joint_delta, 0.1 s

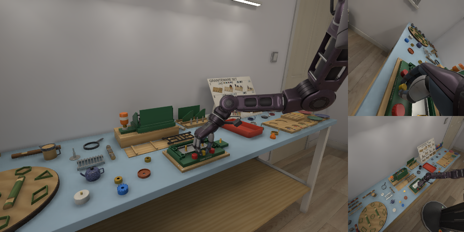R joints 3 30 -22 93 49 -54 -36, 412 -145 36, 0 0 -100, 65 76 0, 11, tips 13 28 104, 20 52 105, 5 50 105, -8 34 54, -18 33 49. Torso joints 802. Base. Camera 175 391 355, 55 -79 -29, -82 -57 -1

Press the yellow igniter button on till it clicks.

R500501501505500497503497t501502499i500499500m500498499r500500500l500500500
